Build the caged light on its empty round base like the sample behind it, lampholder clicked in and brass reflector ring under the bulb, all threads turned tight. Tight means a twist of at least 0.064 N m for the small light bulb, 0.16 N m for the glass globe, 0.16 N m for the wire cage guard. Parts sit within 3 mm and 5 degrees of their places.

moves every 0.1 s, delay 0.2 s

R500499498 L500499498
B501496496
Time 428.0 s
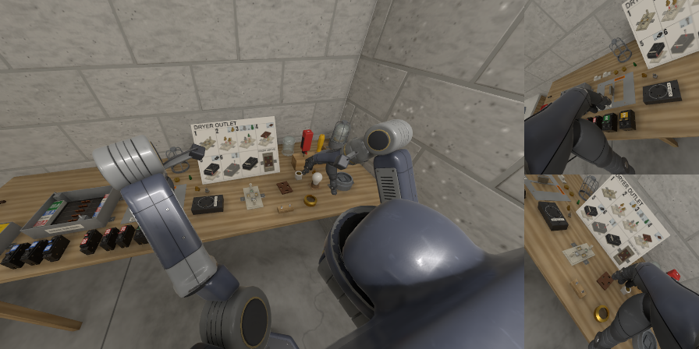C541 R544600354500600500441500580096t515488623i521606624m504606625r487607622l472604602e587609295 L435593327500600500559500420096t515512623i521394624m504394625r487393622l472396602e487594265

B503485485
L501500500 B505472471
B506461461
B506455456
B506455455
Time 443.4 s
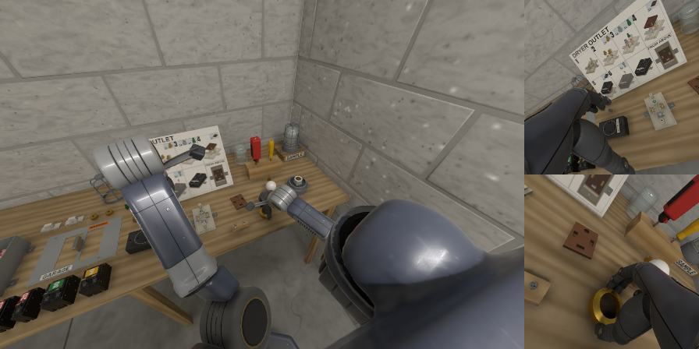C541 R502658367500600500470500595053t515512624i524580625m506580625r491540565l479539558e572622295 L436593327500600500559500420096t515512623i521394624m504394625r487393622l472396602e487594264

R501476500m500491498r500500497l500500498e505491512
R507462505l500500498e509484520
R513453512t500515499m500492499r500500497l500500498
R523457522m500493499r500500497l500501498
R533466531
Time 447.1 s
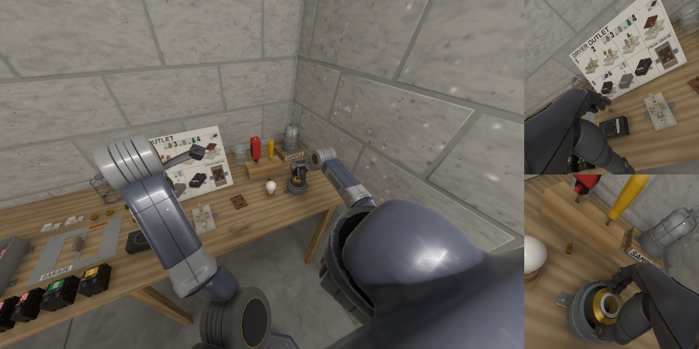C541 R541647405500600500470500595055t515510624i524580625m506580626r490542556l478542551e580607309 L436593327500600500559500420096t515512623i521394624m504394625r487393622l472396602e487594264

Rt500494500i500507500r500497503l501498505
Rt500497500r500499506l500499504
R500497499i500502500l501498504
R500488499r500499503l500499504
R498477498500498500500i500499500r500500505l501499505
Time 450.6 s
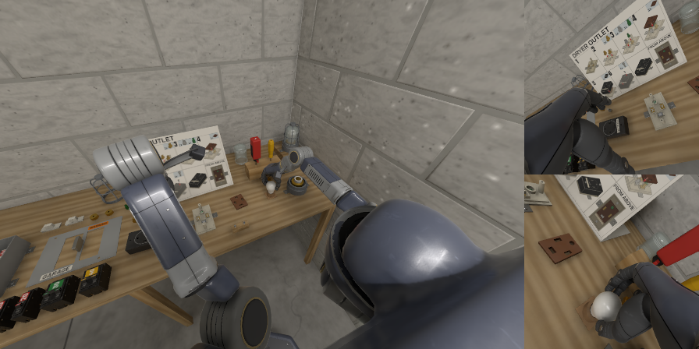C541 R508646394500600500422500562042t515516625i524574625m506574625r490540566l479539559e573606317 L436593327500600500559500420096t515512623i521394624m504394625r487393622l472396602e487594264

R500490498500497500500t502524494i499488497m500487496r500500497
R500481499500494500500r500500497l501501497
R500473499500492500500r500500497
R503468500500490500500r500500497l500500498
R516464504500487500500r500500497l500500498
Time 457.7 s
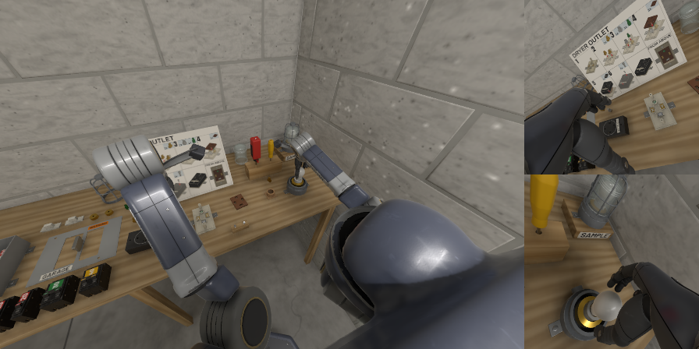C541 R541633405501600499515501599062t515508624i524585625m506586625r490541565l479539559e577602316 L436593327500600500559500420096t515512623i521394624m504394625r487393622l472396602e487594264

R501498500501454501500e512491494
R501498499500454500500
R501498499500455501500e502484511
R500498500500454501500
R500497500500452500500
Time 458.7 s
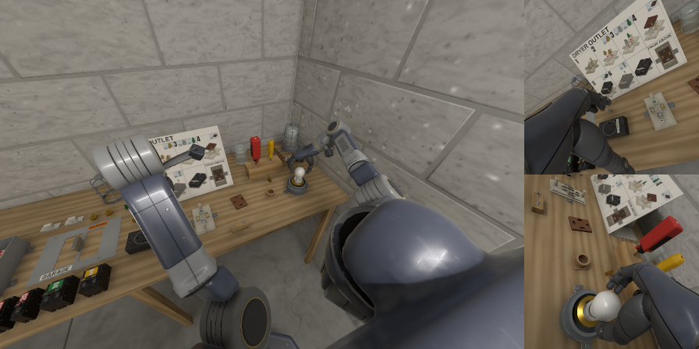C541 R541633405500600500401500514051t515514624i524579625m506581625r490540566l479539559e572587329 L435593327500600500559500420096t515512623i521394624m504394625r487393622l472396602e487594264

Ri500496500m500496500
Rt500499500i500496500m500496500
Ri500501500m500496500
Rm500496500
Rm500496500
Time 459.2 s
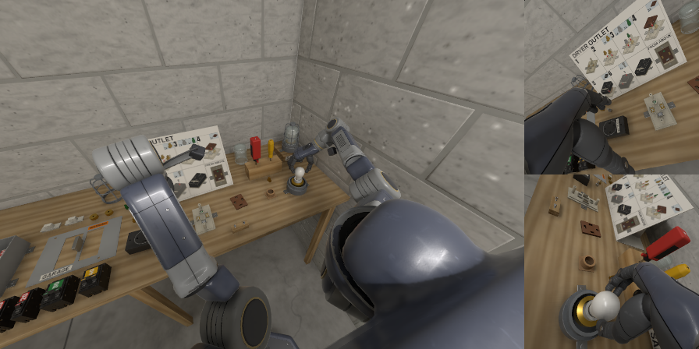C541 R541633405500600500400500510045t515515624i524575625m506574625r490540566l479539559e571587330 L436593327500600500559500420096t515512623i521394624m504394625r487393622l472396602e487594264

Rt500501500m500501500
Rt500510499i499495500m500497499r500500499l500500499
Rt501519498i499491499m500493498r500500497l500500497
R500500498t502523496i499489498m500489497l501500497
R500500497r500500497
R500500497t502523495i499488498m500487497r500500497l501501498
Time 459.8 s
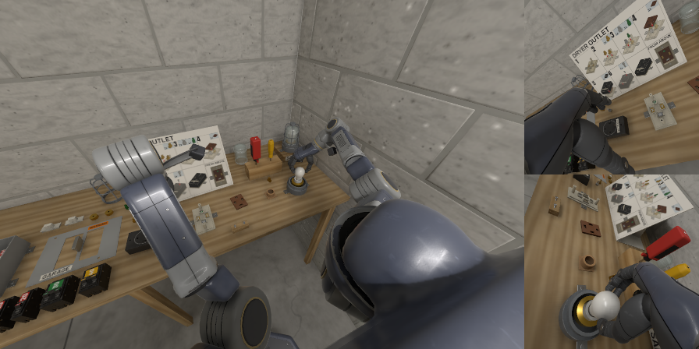C541 R541633405500600500400500510040t515518624i524574625m506573625r490540563l479539557e571587330 L436593327500600500559500420096t515512623i521394624m504394625r487393622l472396602e487594264

Rl501500498
Rr500500497l500500498
Rr500500497l500500498
R500501498499505500500e503500497
R500503498499513500500r500501498l500501498
R501505497500525499500
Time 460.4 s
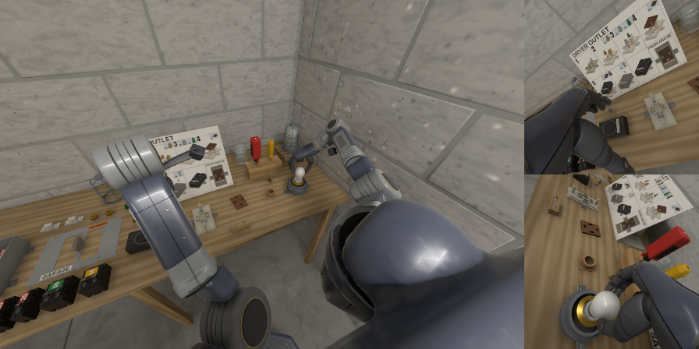C541 R541633405500600500401500511040t515518624i524573625m506573625r490540559l479540554e573587329 L436593327500600500559500420096t515512623i521394624m504394625r487393622l472396602e487594264

R501505497500538499500
R501506497500545500500t503523495r499501499l500501499e521522468
R501507497500546500500e517516472
R500508497499546500500e505521479
R499508497499546500500r500501499e496523487
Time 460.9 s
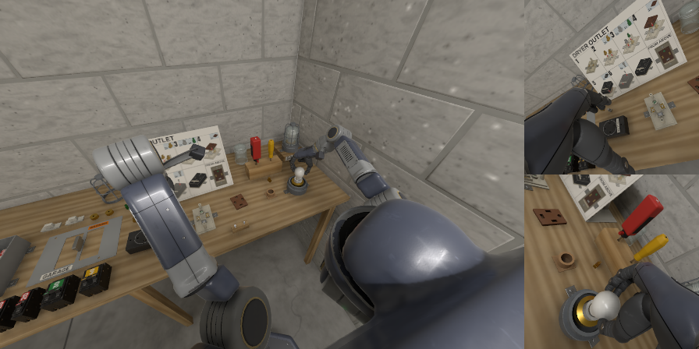C541 R541633406500600500426500567039t514518624i524573625m506573625r490541557l478541552e583596315 L436593327500600500559500420096t515512623i521394624m504394625r487393622l472396602e487595265

R499508498499546500500
R499508498499546500500
R499507498499547500500
R499507498499548500500
R499507498499548500500e475500522
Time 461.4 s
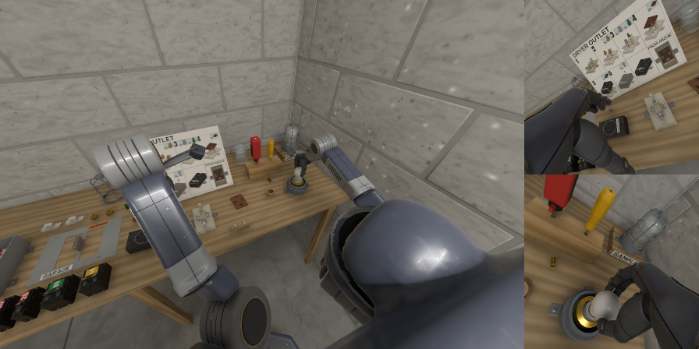C541 R541633406500600500504500600039t515518624i524573625m506572625r490542556l478541551e578603315 L436593328500600500559500420096t515512623i521394624m504394625r487393622l472396602e487594265

R499507498499548499500e472495526
R499507499499548499500e469490529
R499507499500548500500e466489529
R499507499500548500500e461489527
R499507500499548500500t504524495m500489497r500501499e458487525
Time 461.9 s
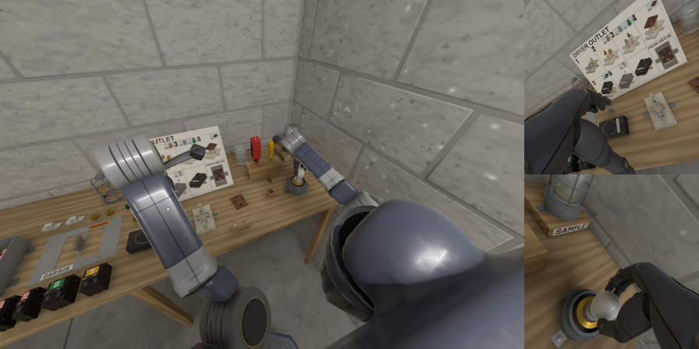C541 R542634406499600501586500551039t514518624i524573625m506572625r490542556l478541551e563600329 L436593328500600500559500420096t515512623i521394624m504394625r487393622l472396602e487595265

R499507500499543500500e460485522
R499507499499535499500e467485516
R499506499500524500500t503514498i499494499m500494499
R499503500500511500500t500501500i500499500m500499500
R500502500t500498500i500501500m500501500r500499500
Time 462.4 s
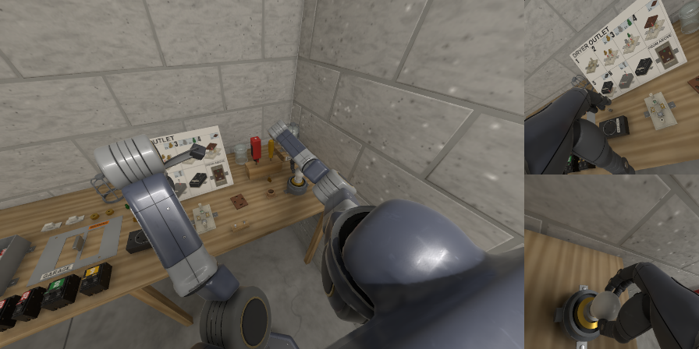C541 R542633405500600500599500485039t514518624i524573625m506572625r490543556l478541551e546592340 L436593328500600500559500420096t515512623i521394624m504394625r487393622l472396602e487594265

R500500500t500497500i500502500m500502500
R499498499500494500500t500497500i500504500m500503500
R499497498500483500500t501494500i500508500m500508500r500499502l500499501
R500498497501470500500t501493500i500510500m500512500r500498503l500499503
R500498498501458501500t501495500r500499506l500499503
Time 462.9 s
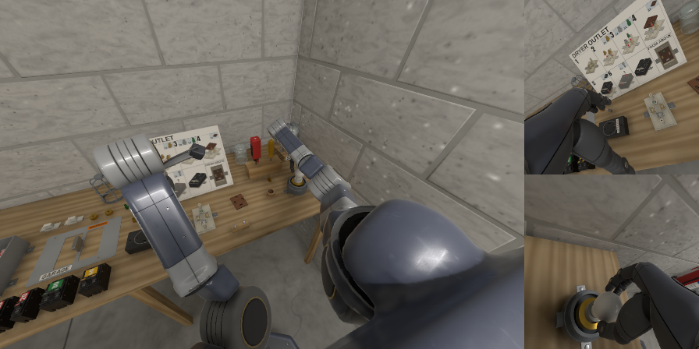C541 R541633405500600499599500487047t513514624i524576625m506576625r490542556l478541551e548593337 L436593327500600500559500420096t515512623i521394624m504394625r487393622l472396602e487594264

R500499498500451500500t501498500m500504500l501499505e541514476
R500499498500448500500r500500503l500500503
R499499499500448500500r500500502l500500503
R499499499500448500500r500500502l500500502e535507470
R499499498500448500500r500500502
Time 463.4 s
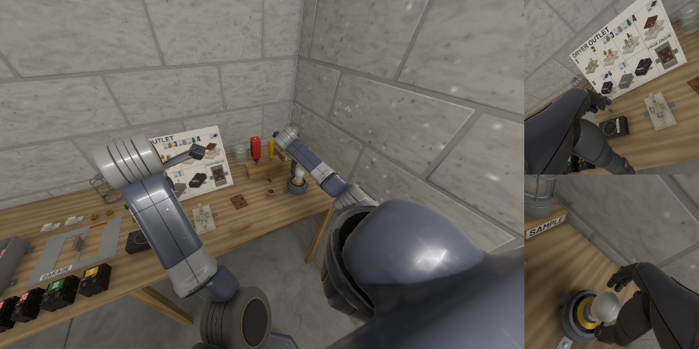C541 R541634405500600500574500567062t515508624i524585625m506586625r490540562l478540557e569601323 L436593327500600500559500420096t515512623i521394624m504394625r487393622l472396602e487594264

R500499498500448501500r500500502e527499475
R500499499500450501500r500500502l500500501
R501498499500452500500
R500498499500454501500
R500499500500455501500l501499501e504485507
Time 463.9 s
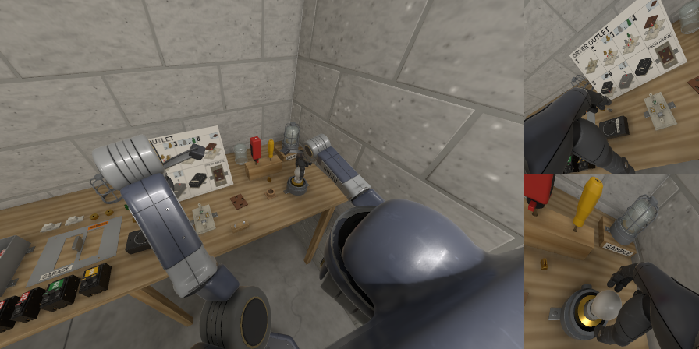C541 R541634405501600499486501599062t515508624i524585625m506586625r490540565l478540559e582601312 L436593327500600500559500420096t515512623i521394624m504394625r487393622l472396602e487594264

R500499500500455501500
R501498499500453500500
R500498499501451500500t500503500i500498500m500498500
R499498499501457501500t500506500i500495500m500495500
R498498498500466501500i500495500m500495500
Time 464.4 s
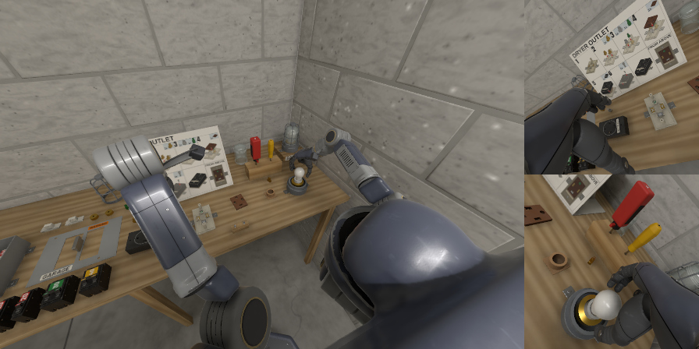C541 R541634405501600499414501551062t515508624i524585625m506586625r490540566l479539560e578592322 L435593327500600500559500420096t515512623i521394624m504394625r487393622l472396602e486594264

R499498498500478500500t500505500i500495500m500495500
Rt500504500i500495500m500495500
Rt500504500i500495500m500495500
Rt500504500i500495500m500495500
Rt500504500i500495500m500495500
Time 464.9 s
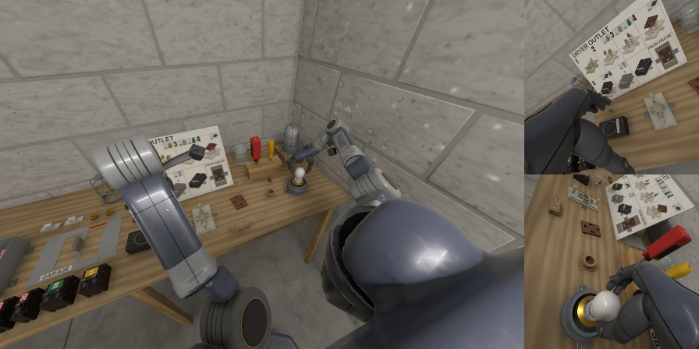C541 R541633405500600500400500510046t515516624i524577625m506577625r490540566l479539560e572586330 L436593327500600500559500420096t515512623i521394624m504394625r487393622l472396602e487594264

Rt500504500i499500500m500498500
Rt501505499i499497499m500497499l500500499
Rt501514498i499493499m500494498r500500497l500500498
Rt502522495i499488498m500490497l501500497
R500501498501506500500m500490497r500500497e507502496
R500503498501514500500t502523495i499487498m500488497r500500497l501500497
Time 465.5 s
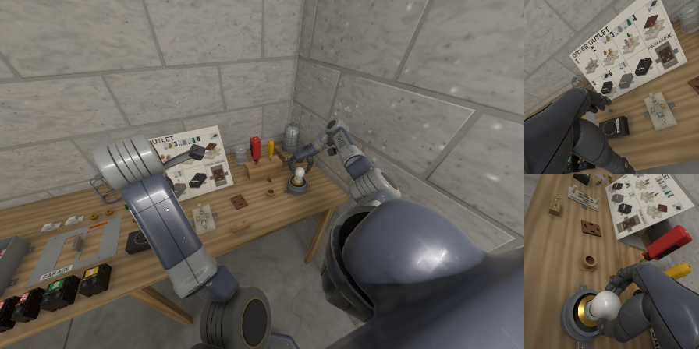C541 R541633405500600500401500510040t515519624i524575625m506574625r490540564l479539558e571586330 L436593327500600500559500420096t515512623i521394624m504394625r487393622l472396602e487594264

R500504498500527500500r500500497
R500505498499539500500r500500497l500500498
R500505498500545500500r500500497l500500498
R500506498500546500500e516516473
R499507498500546500500r499501497l500501498e505519480
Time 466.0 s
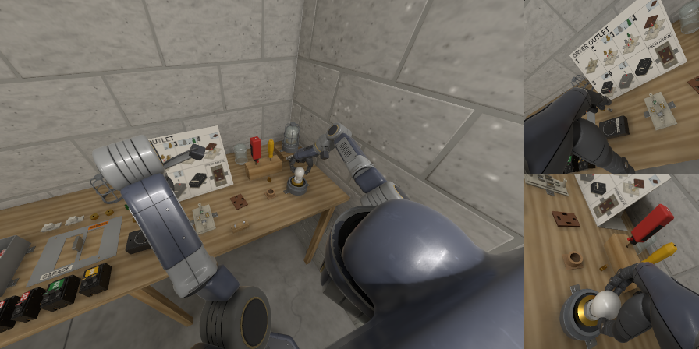C541 R541634405500600500416500555039t514519624i524574625m507574625r491540560l479539555e582595318 L436593327500600500559500420096t515512623i521394624m504394625r487393622l472396602e487594265

R500507498499545500500e496521488
R500507498499546500500
R499507499499547500500r500501499l500501499
R499507499500548500500
R499507499500548499500e479504518
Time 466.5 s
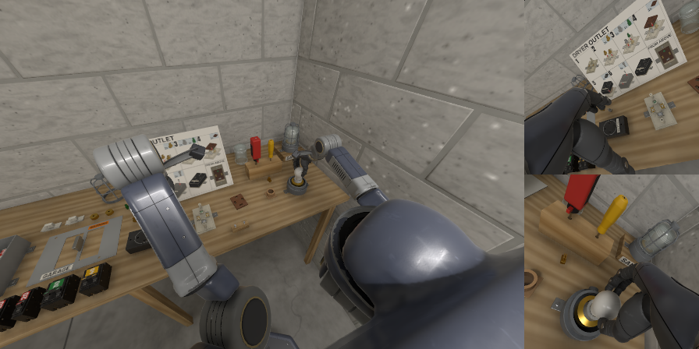C541 R541634406499600500497500600039t514519624i524574625m507574625r490541557l479540552e581602313 L436593328500600500559500420096t515512623i521394624m504394625r487393622l472396602e487594265

R500507499499548499500t503523495r500502499l500501499e475499524
R500507499499548500500e470496527
R500507499499548500500e468491529
R500506499499548500500e465488529
R500506499499548500500e461489527
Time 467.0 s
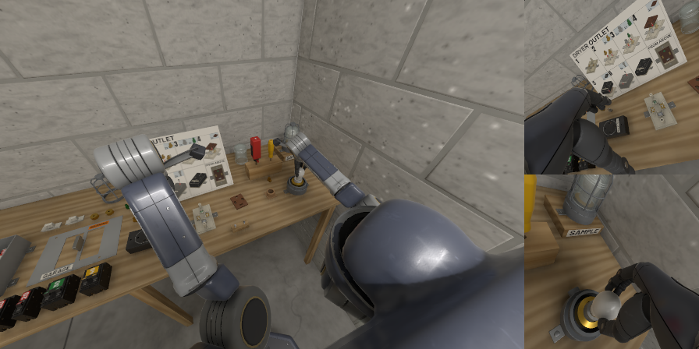C541 R542634406499600500577500564039t514519624i524573625m507573625r490543556l478542551e567601327 L436593328500600500559500420096t515512623i521394624m504394625r487393622l472396602e487594265

R500506499499548499500e458487524
R500506499499543499500t505524495e460485521
R500506499500534500500e468486516
R500505499500523500500t503512498i499495499m500495499
R500503499t500499500i500499500m500499500
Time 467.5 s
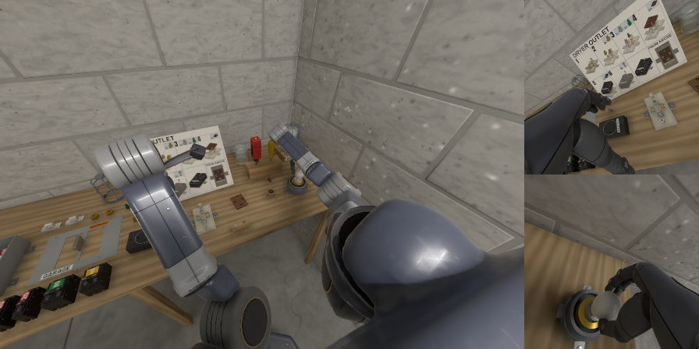C541 R542634406500600501599500488039t513518624i524573625m506573625r490543556l478542551e548592339 L436593328500600500559500420096t515512623i521394624m504394625r487393622l472396602e487594265

R500501499t500498500i500501500m500501500
R500500499t500498500i500503500m500503500
R499498498500494500500t500498500i500504500m500504500
R499497498500482500500t501494500i500509500m500509500r500499502l500499501
R500498498500469500500t501492500i500509500m500509500r500497503l501497503
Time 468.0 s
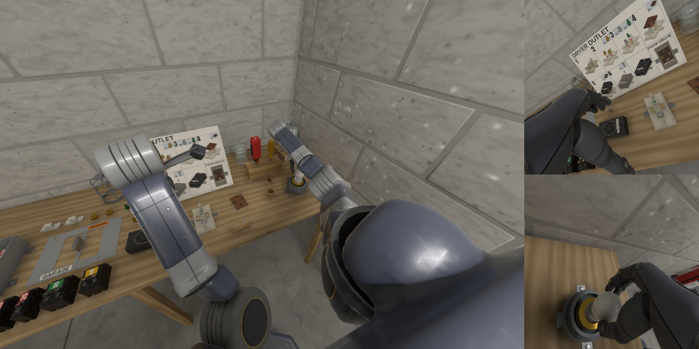C541 R541634405500600500598500481045t513515624i524575625m506576625r490543556l478542551e546592338 L436593327500600500559500420096t515512623i521394624m504394625r487393622l472396602e487594264

R500498498500457500500t502494500r500498506l501498505e537516480
R500499498500450500500r500499504
R500499498500448500500t501500500r500500503l500500502e542511472
R499499498500448501500r500500502l500500502
R499499498500448501500r500500502
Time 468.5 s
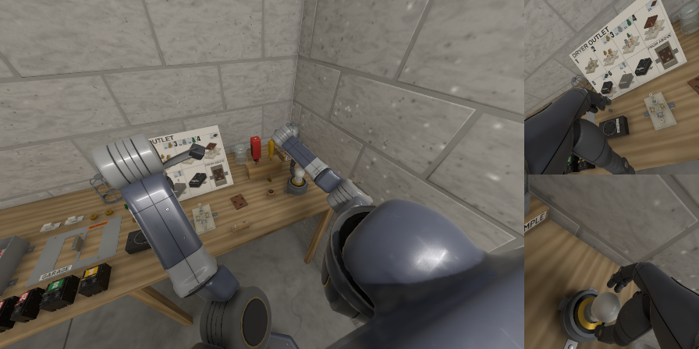C541 R542634405500600500585500552062t515508624i524585625m506585625r490540561l479539556e566599327 L436592327500600500559500420096t515512623i521394624m504394625r487393622l472396602e487594264

R499499498500448500500r500500502e531503472
R499499499500448500500r500500502l500500502
R500498499500450501500r500500502
R501498500501453501500r500500502e514492490
R501498500501454501500l501500501
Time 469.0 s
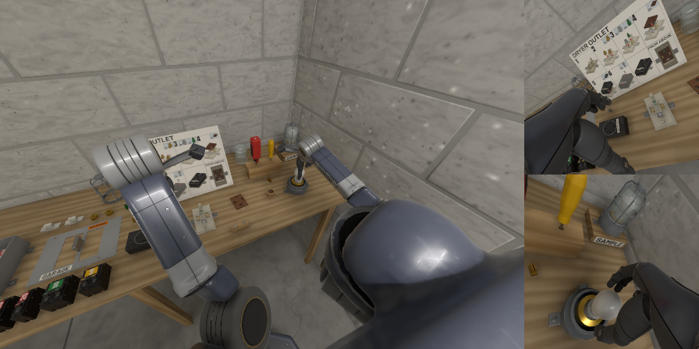C541 R541634405501600499493501600061t515508624i524585625m506585625r490540565l478539558e581601313 L436593327500600500559500420096t515512623i521394624m504394625r487393622l472396602e487594265

R500498499500455501500e503485508
R500498500500455501500
R500498500500453500500
R500499499500451500500t500503500i500497500m500498500
R499498499501457501500t500506500i500495500m500495500
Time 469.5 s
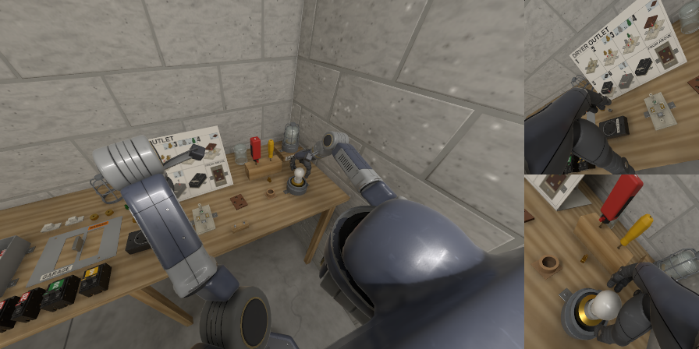C541 R541634405501600499418501558061t515508624i524585625m506585625r490540566l479539559e581594319 L435593327500600500559500420096t515512623i521394624m504394625r487393622l472396602e486595264

R499498498501467501500
R499498497500480500500t500505500i500495500m500495500
R500498498t500504500i500495500m500495500
Rt500504500i500495500m500495500
Rt500504500i500495500m500495500
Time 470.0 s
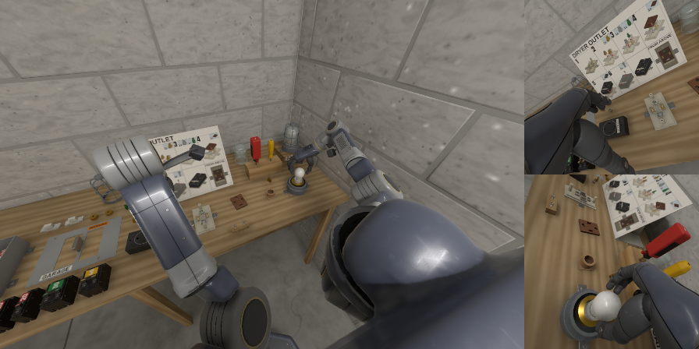C541 R541634405500600500400500510049t515515624i524579625m506579625r490540566l479539559e572586330 L436593327500600500559500420096t515512623i521394624m504394625r487393622l472396602e487595264

Rt500504500i500498500m500495500
Rt500501500m500499500
Rt501509499i499495499m500496499r500500499l500500499
Rt501518496i499490498m500492497r500500497l500500497
R500500498t501523495i498488498m499490497
R500501498501506500500r500500497
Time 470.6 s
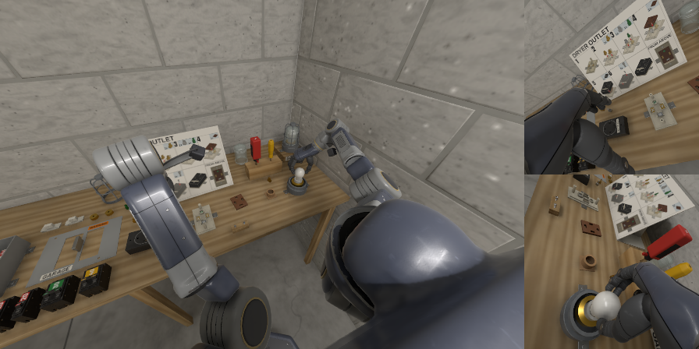C541 R541634405500600500401500510040t515519624i524575625m506574625r490540564l479539558e572586330 L436593327500600500559500420096t515512623i521394624m504394625r487393622l472396602e487595264

R500503498500515500500t502522495i498487498m500489497r500500497l501501498e513509487
R500504498500529499500l501501498
R501505499500543499500r500500497l501501498
R500506498500549500500r500500497l500500498
R500506498500549500500e506529473
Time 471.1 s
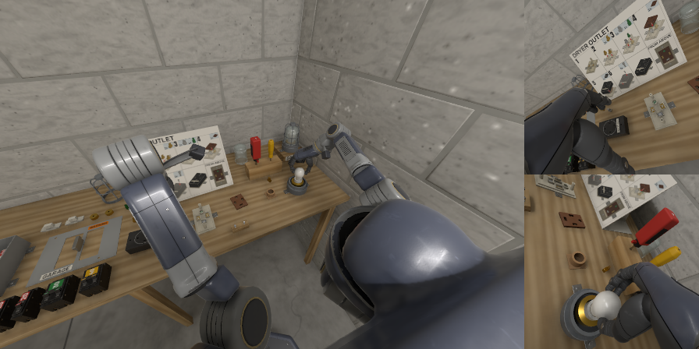C541 R541634405501600500413500550040t515519624i524574625m506574625r491540561l479540555e580593321 L436593327500600500559500420096t515512623i521394624m504394625r487393622l472396602e487594265

R499507498500549500500r499501497l500500498e489538481
R500507499500549500500e482534489
R500507499499549500500
R500507499499550500500r500501499l500501499
R500507499499552500500
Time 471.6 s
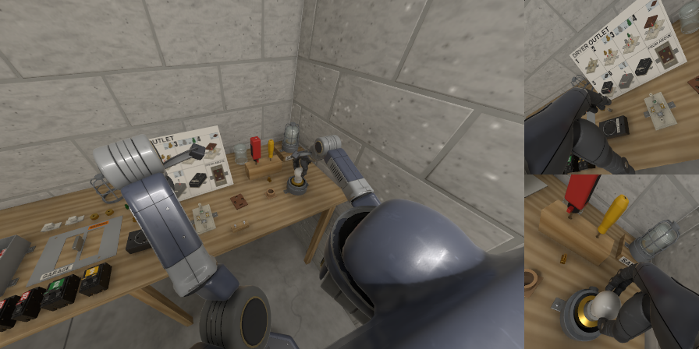C541 R541634406500600500488500599039t515519624i524574625m506574624r490541557l479540552e577607313 L436593328500600500559500420096t515512623i521394624m504394625r487393622l472396602e487594265

R500507499499553500500e474500522
R500507499499552499500i499488498r500502499l500501499e472495526
R500506498499547499500e472491526
R500506498499540499500e475488524
R500506499499534499500e477489520
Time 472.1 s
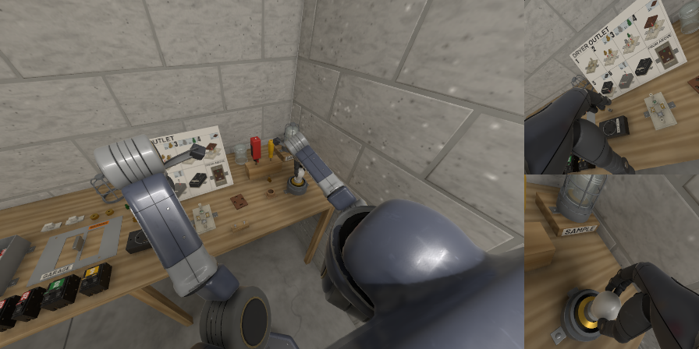C541 R542634406499600500574500567039t514519624i524574625m507573624r490543556l478542551e564606324 L436593328500600500559500420096t515512623i521394624m504394625r487393622l472396602e487594265

R500506498500529500500e477492516
R500506498500524500500e480493513
R500506498499521500500
R500506498499520500500t506523495m499490498
R500506498499520500500
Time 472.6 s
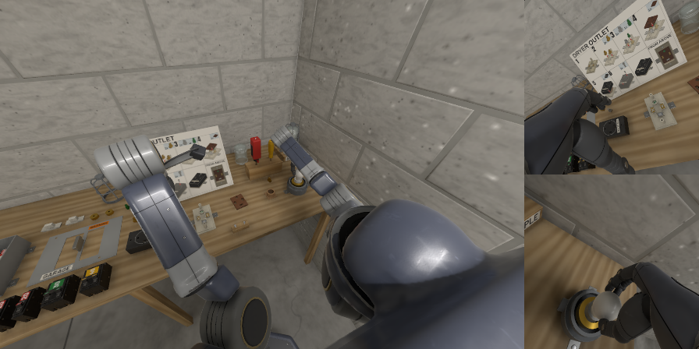C541 R542635406500600501598500521039t512519624i524573625m507573624r490543556l478542551e553601333 L436593328500600500559500420096t515512623i521394624m504394625r487393622l472396602e487594265

R500506498499520500500
R500506498499520500500
R500506498499520500500t509523495
R500505498499518500500
R500505498500511500500t514523495m499489497
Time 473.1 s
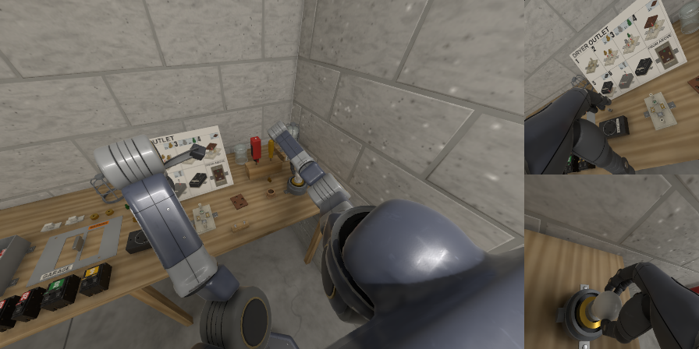C541 R541635406500600500598500482039t508520623i525573625m506574625r490543556l478542551e544595338 L436593328500600500559500420096t515512623i521394624m504394625r487393622l472396602e487594265

hold
Rt517523495m499488497
hold
Rt518523495
Re491505499
Re485508498
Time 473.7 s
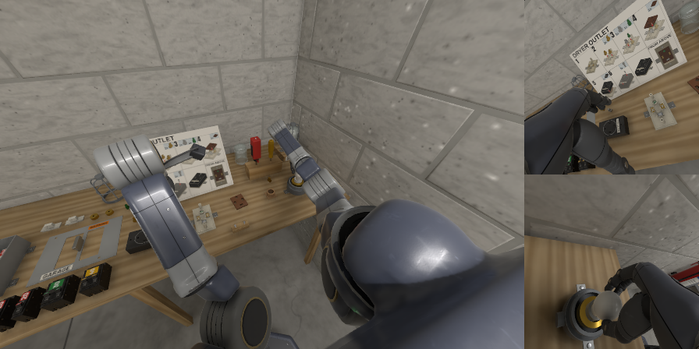C541 R541635406500600501597501478039t508520623i525573625m506574625r490543556l478542551e542594339 L436593328500600500559500420096t515512623i521394624m504394625r487393622l472396602e487594265

Rt518524494i497488497e482509497
Re481508498
Re482507498
Re481506498
R500504499e481504498
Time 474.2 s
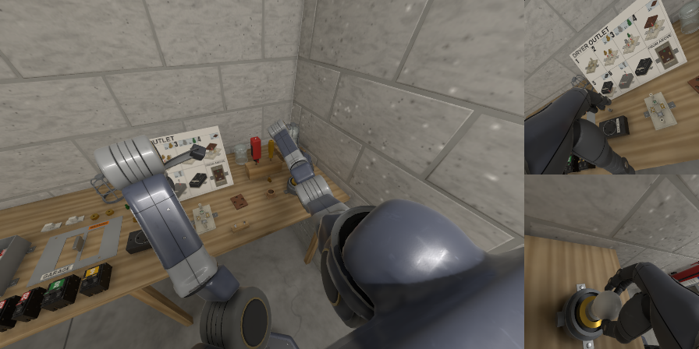C541 R541635406499600500597501478039t509520623i525573625m506574625r490543556l478542551e534599337 L436593328500600500559500420096t515512623i521394624m504394625r487393622l472396602e487595265

Re481502498
Re480501498
Re480500498
Re481499499
Re481497499
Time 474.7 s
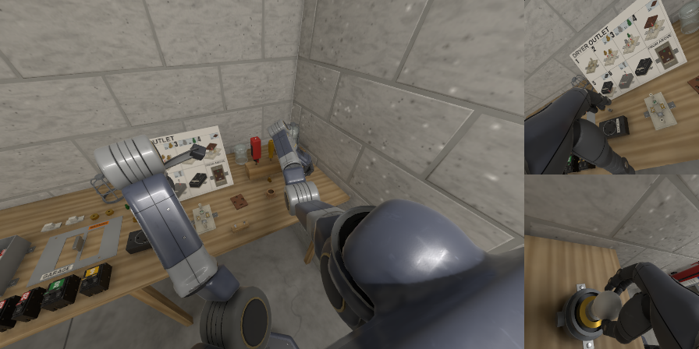C541 R541635406499600500597501478039t509520623i525573625m506574625r490543556l478542551e525601335 L436593328500600500559500420096t515512623i521394624m504394625r487393622l472396602e487594265

Rt518523495i496487497e481496499
Re482494499
Re482493499
Re483492500
Re483491500
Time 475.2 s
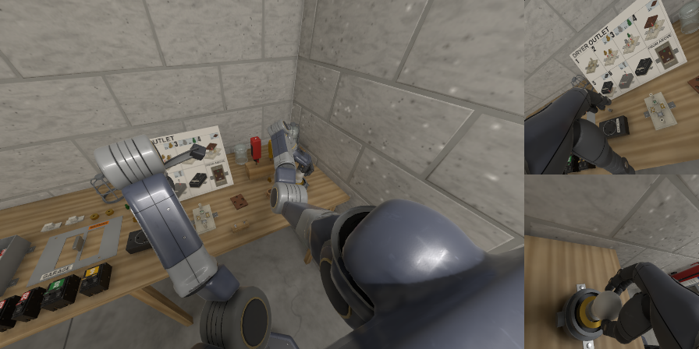C541 R542635406499600500597501478039t509519623i524573625m506574625r490543556l478542551e515599334 L436593328500600500559500420096t515512623i521394624m504394625r487393622l472396602e487595265

Re484489500
Re485488501
Re486487501
R500504499e487486501
Re488485502
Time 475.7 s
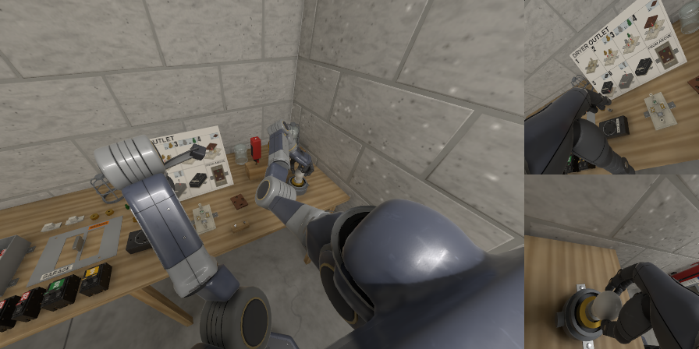C541 R542635406499600500597501478039t509519623i524573625m506574625r490543556l478542551e506594334 L436593328500600500559500420096t515512623i521394624m504394625r487393622l472396602e487595265

Re490485502
Re491483502
R500503499t512516498i498492499m499492498e493484503
R500501499t503504500i500498500m500498500e497490502
R500499499t500499500i500501500m500501500
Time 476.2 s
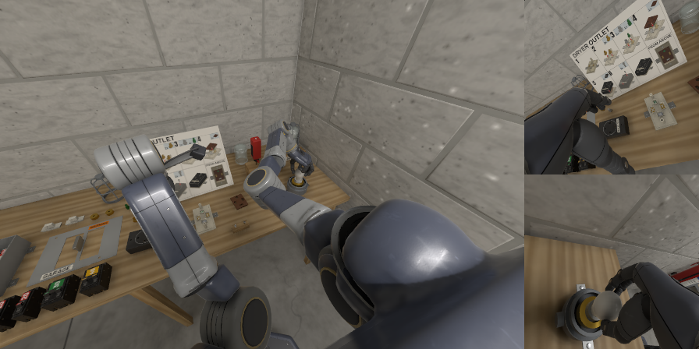C541 R542635405499600500597501478039t509519623i524573625m506574625r490543556l478542551e499586334 L436593328500600500559500420096t515512623i521394624m504394625r487393622l472396602e487594265

R500498498t500498500i500503500m500503500
R499496498t501497500i500504500m500504500
R499490498t502495500i500505500m500505500r500499501l500500501
R500482498t505491500i500509500m500509500r500498504l500498504e499489503
R500472498t505493501r500499503l500499503e497484503
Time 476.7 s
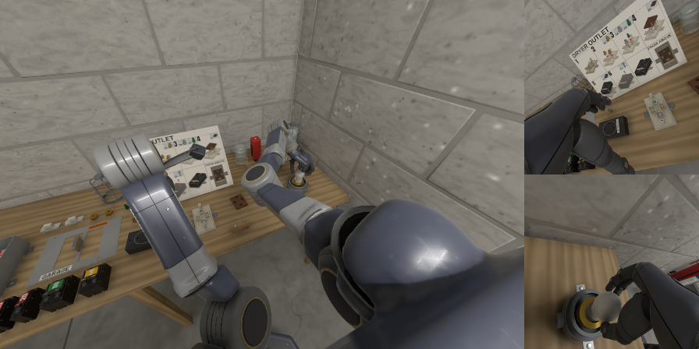C541 R541633405500600500597500476048t509515624i524577625m506578625r490543556l478542551e498584333 L436593327500600500559500420096t515512623i521394624m504394625r487393622l472396602e487594264

R499464498t504496501r500498506l500499504e498482504
R500459497t503499501i500502500r500499504e499482504
R503457495r500500504l501498504e499481504
R508459491t501501500r500500503e498484502
R514463486l501499503e496486500
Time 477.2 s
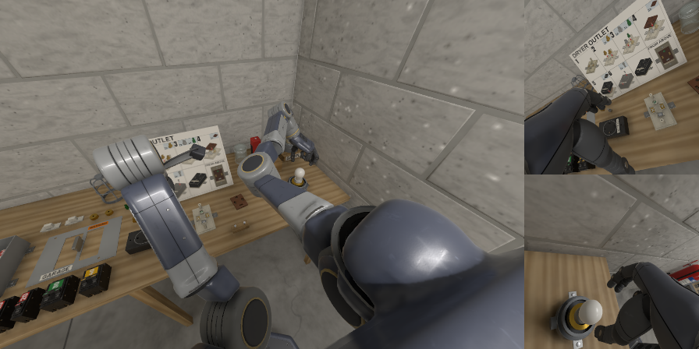C541 R542614404500600500597500476062t514508625i524585625m506586625r490541563l478540556e496575335 L436593327500600500559500420096t515512623i521394624m504394625r487393622l472396602e487594264

R523469479r500500502
R528477473r500500502
R529487472l500500501
R526495476
R518499483
